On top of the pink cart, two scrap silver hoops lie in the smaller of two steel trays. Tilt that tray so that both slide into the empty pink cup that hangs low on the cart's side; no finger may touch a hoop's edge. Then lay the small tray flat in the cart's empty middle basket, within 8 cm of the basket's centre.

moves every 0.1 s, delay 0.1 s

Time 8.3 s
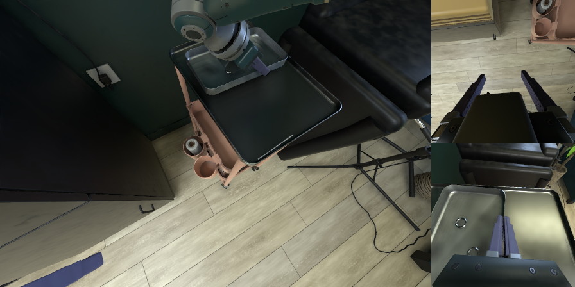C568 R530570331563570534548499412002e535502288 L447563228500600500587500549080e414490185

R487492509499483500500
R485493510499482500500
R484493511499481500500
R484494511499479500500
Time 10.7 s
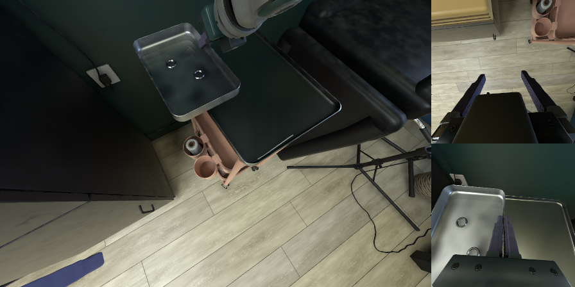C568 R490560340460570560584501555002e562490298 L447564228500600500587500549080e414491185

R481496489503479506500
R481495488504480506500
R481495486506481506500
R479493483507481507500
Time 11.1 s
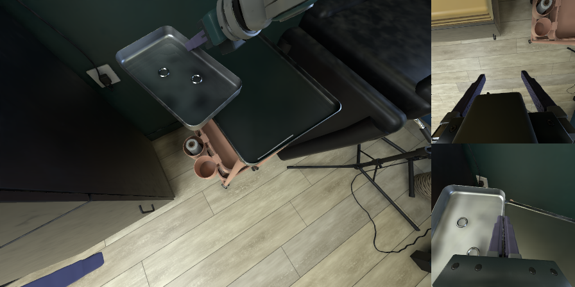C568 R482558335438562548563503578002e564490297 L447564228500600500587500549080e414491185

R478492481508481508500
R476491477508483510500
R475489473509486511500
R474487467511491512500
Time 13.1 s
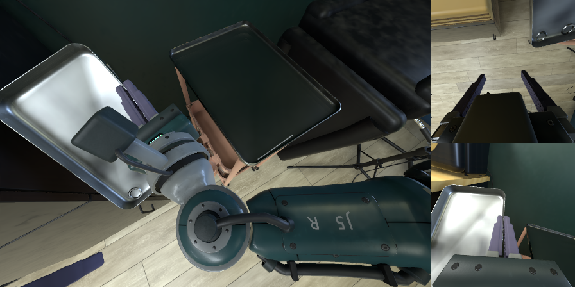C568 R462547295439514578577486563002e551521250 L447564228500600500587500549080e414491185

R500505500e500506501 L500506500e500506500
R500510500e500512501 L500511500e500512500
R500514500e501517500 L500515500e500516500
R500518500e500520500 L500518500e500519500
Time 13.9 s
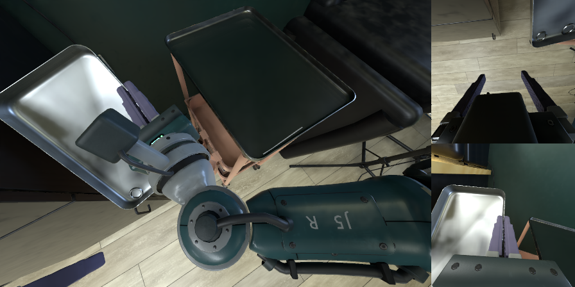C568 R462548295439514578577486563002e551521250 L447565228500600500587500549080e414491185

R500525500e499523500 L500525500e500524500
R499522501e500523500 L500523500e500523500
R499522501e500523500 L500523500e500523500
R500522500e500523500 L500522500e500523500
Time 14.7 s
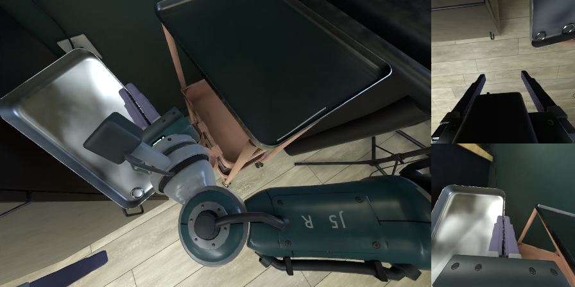C568 R462549295439514578577486563002e551520250 L448565228500600500587500549080e414490185

R500523500e500523500 L500523500e500523500
R500523500e500523500 L500523500e500523500
R500521500e500523500 L500522500e500522500
R500521500e500523500 L499522500e500522500
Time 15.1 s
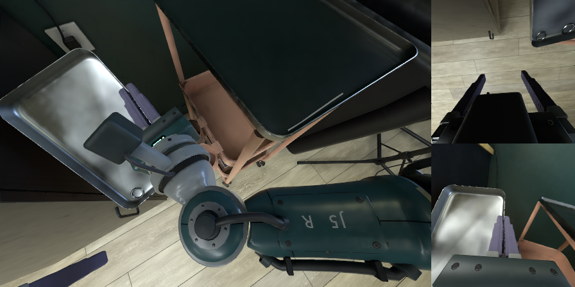C568 R462549295439514578577486563002e551520250 L448565228500600500587500549080e414490185

R500521500e500523500 L500522500e500522500
R500521500e500523500 L500522501e500522500
R500523500e500523500 L500523501e500523500
R500523500e500524500 L500523501e500523500
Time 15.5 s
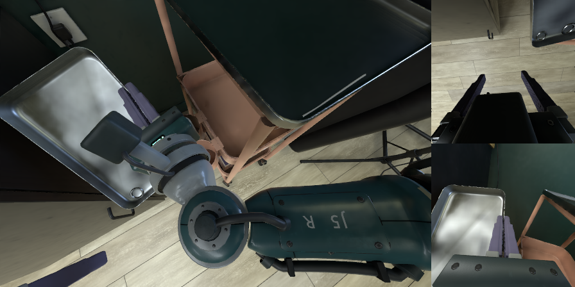C568 R462548295439514578577486563002e551520250 L447565228500600500587500549080e414490185

R500523500e500524500 L500523500e500523500
R499523500e499524500 L500523500e500523500
R500524500e499524500 L499524500e500523500
R500523500e500523500 L500523500e500523500
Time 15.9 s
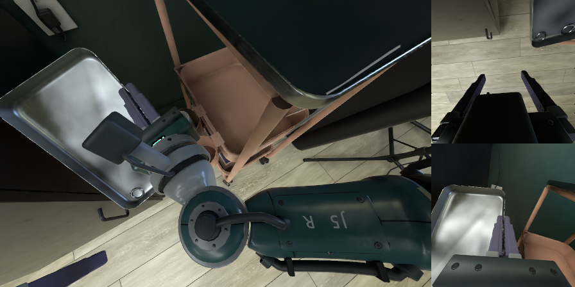C568 R462549295439514578577486563002e551520250 L447565228500600500587500549080e414490185

R500521500e500523500 L500522500e500522500
R500522500e500523500 L500523500e500523500
R500522500e500523500 L500523500e500523500
R500522500e500523500 L500523500e500523499
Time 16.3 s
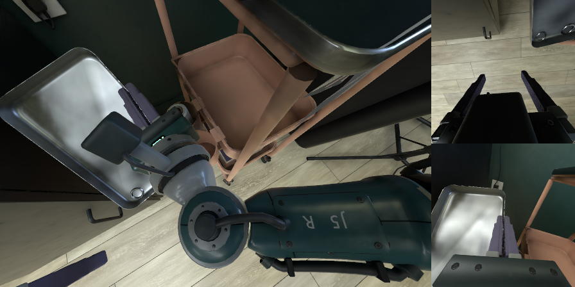C568 R462548295439514578577486563002e551521250 L447565228500600500587500549080e414491185

R500523500e500523500 L500523500e500523500
R500522500e500523500 L500522500e500523500
R500520500e500523500 L500520500e499522500
R499516501e502523500 L500517500e499521500
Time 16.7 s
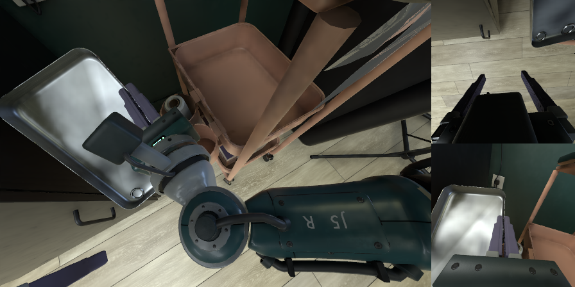C568 R462548295439514578577486563002e551520250 L448565228500600500587500549080e414490185

R500513501e501519500 L499513500e499516500
R500508500e501511500 L499508501e499510500
hold
hold
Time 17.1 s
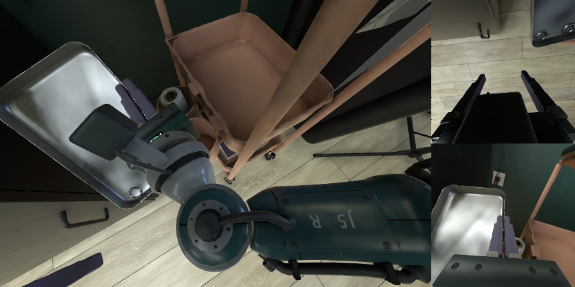C568 R462547295439514578577486563002e552521250 L447563228500600500587500549080e414491185

hold
R502494503503503500500
R505487505507506500500
R509481507511509499500
R511479508514511498500
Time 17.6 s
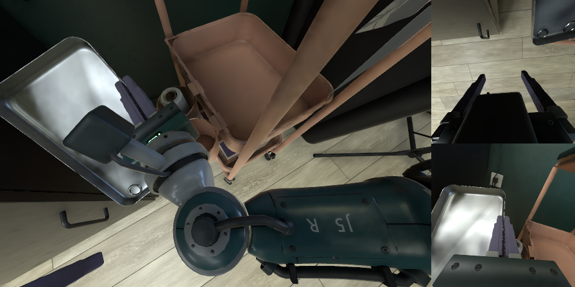C568 R463544296443510581579482558002e550521249 L447564228500600500587500549080e414491185

R513478509515512496500 L500500500
R513477510515513495500
R515476510514514494500
R516476509513514494500
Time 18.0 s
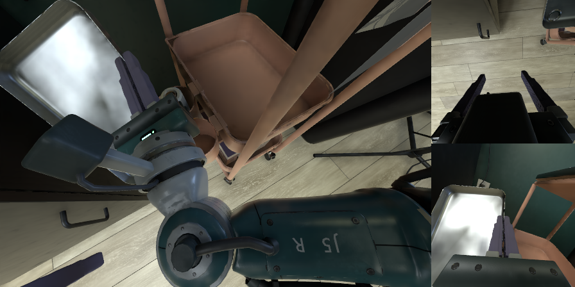C568 R468535300457496590586467540002e547521248 L447563228500600500587500549080e414491185

R518475509512515493500
R519475509512515492500
R522476509511515490500
R524478509510514489500
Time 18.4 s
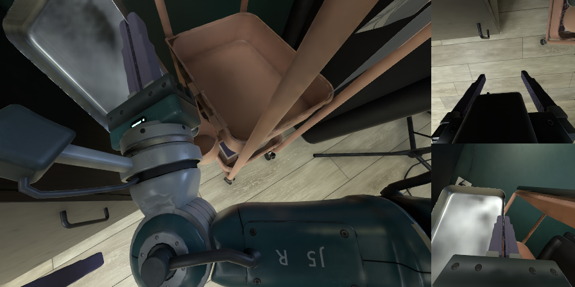C568 R474527303472486595587455519002e545521246 L447563228500600500587500549080e414491185

R527486510506514488500
R528495511504514486500
R527501511501513485500
R524502510501511484500
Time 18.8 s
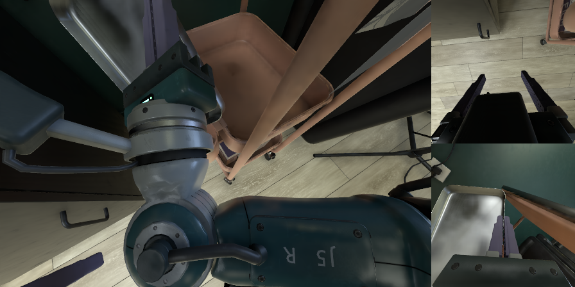C568 R485522307488481597578438497002e547521245 L447563228500600500587500549080e414491185

R517495504503507486500
R509488497508504488500
R498488487511500492500
R491493481512497495500
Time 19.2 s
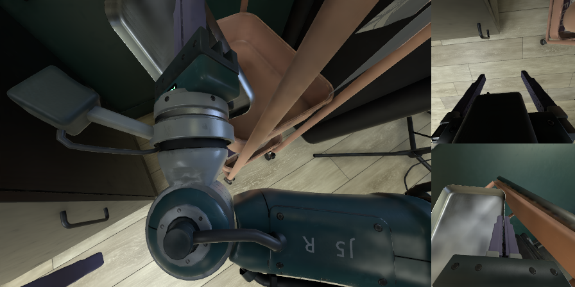C568 R491520308494478597566426488002e549521245 L447563228500600500587500549080e414491185

R488497480512495497500
R490498481511494497500
R491498482511494497500
R492499482511494497500
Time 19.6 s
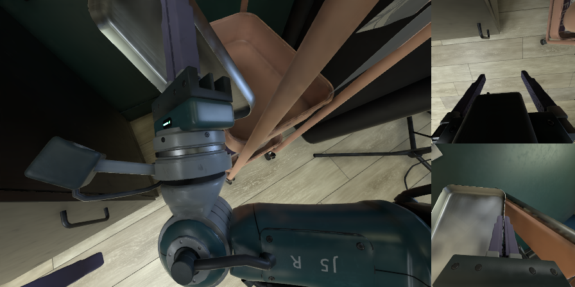C568 R488518301487464592563425479002e548521245 L447563228500600500587500549080e414491185

R492500481511494498500
R492501481511494498500
R492502481510494497500
R492502482510494496500
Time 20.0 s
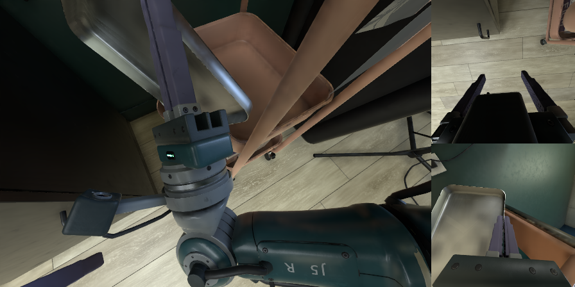C568 R484518294478452585562426474002e546521246 L447563228500600500587500549080e414491185

R492502482510493496500
R492501481511493496500
R492502481510494496500
R492502481510494495500
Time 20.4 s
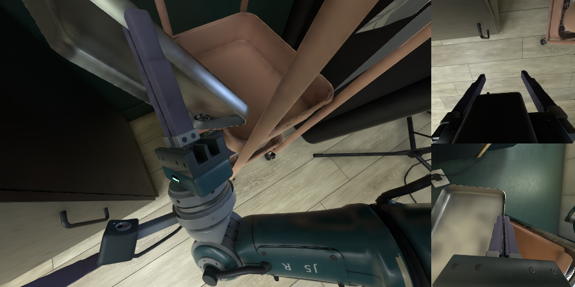C568 R481519286468442575561427469002e545521246 L447563228500600500587500549080e414491185

R492503481510494495500
R492504482510494494500
R492505482510495494500
R492505483510495494500
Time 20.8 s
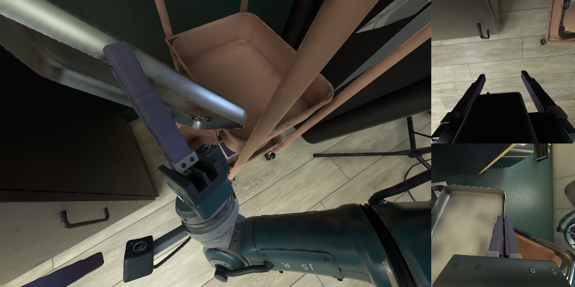C568 R478521279459436565558427465002e543521246 L447563228500600500587500549080e414491185

R492506483510495494500
R492507483509495493500
R493508484509495493500
R494508486508495493500
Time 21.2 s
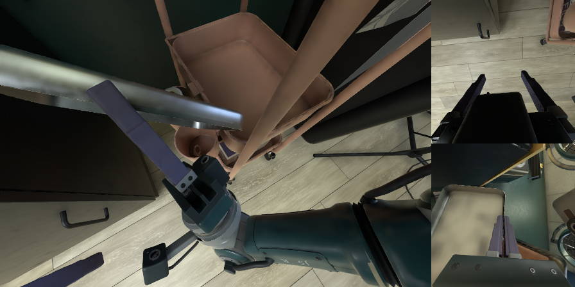C568 R476523272449432553555427459002e540520246 L447563228500600500587500549080e414491185

R496505491
hold
R499499499501500500500
hold
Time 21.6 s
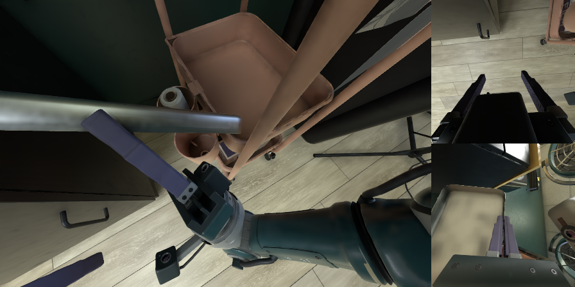C568 R474526268443433546552426457002e539520246 L447564228500600500587500549080e414491185

hold
R500500501501500500500
hold
hold
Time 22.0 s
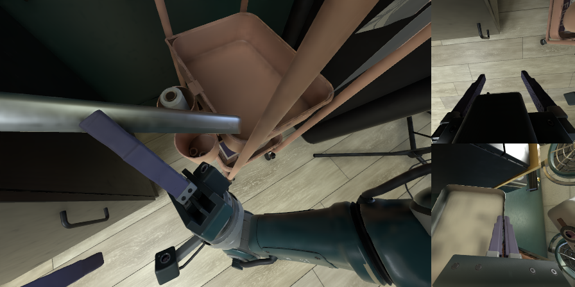C568 R474526268442432546552426456002e538520246 L447564228500600500587500549080e414491185

R502495496497504501500
R505492492494507501500
R508490488490511502500
R510491486488513502500
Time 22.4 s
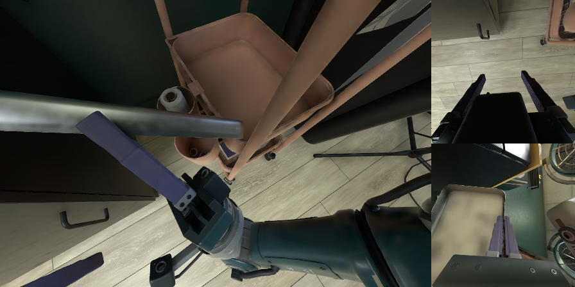C568 R475524267445434551550425457002e541520244 L447564228500600500587500549080e414491185

R512496487486514500500
R513503488484512499500
R516510490483511497500
R517515491483511497500
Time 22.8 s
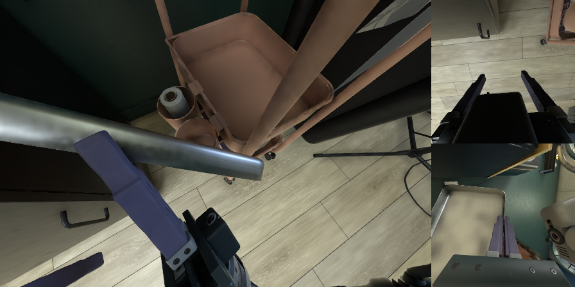C568 R480524262457448574542416466002e546519232 L447563228500600500587500549080e414491185

R518521492482510496500
R519526492482509496500
R522531493481508495500
R524535494481508495500
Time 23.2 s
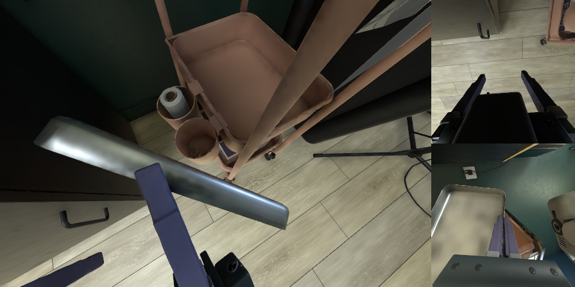C568 R486531259464467587535409480002e548517226 L447563228500600500587500549080e414491185

R525538495481508496500
R527540495481509496500
R529542495480509497500
R531543495480509498500
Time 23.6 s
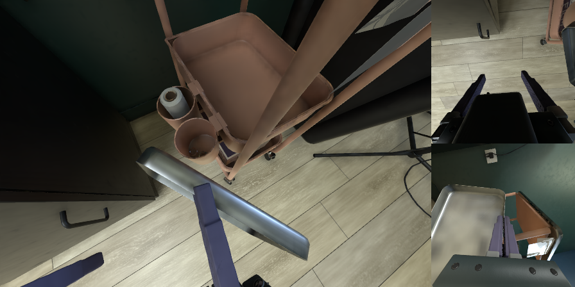C568 R495545257473492596528404500002e550515220 L447564228500600500587500549080e414491185

R534543495481509500500
R537543495481509501500
R539541495481509502500
R541539496481510504500
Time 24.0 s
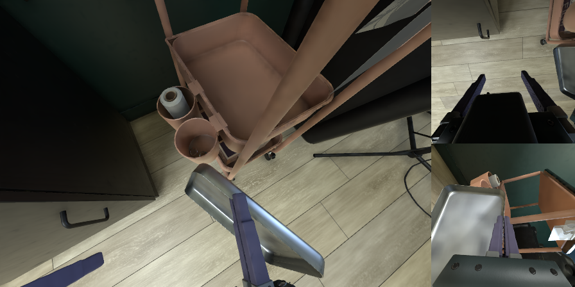C568 R510563254486520597530408524002e555513217 L447563228500600500587500549080e414491185

R545535497482510506500
R547531499483510509500
R550523503486510512500
R551516507488510514500
